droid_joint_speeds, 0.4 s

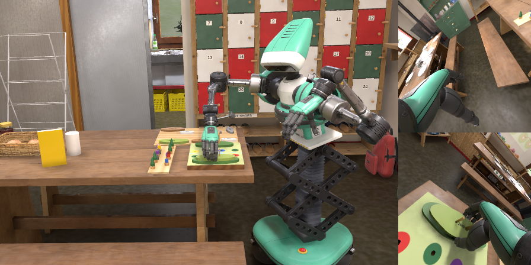R joints 111 30 -106 99 95 -39 -4, 514 46 53, 0 0 -100, 33 94 0, 54, tips 15 13 125, 21 82 125, 4 81 125, -12 79 122, -28 77 110. L joints -26 71 85 105 88 -98 -4, 374 544 285, -1 0 -100, -100 0 1, 96, tips 15 12 123, 21 -106 124, 4 -106 125, -13 -107 122, -28 -104 102. Torso joints 152. Base. Camera 1088 1705 693, -28 -92 -29, -95 30 -3

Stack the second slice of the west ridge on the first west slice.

[0.00, 0.00, 0.00, -0.01, 0.00, 0.00, 0.00, 0.40, -0.002, -0.072, 0.013, 0.001, 0.041, 0.004, -0.001, 0.023, 0.003, -0.002, 0.016, 0.003, 0.000, 0.005, 0.000, 0.00, 0.00, 0.00, 0.00, 0.00, 0.00, 0.00, 0.00, 0.000, 0.000, 0.000, 0.000, 0.000, 0.000, 0.000, 0.000, 0.000, 0.000, 0.000, 0.000, 0.000, 0.000, 0.000, 0.000, 0.000, 0.000, 0.000]
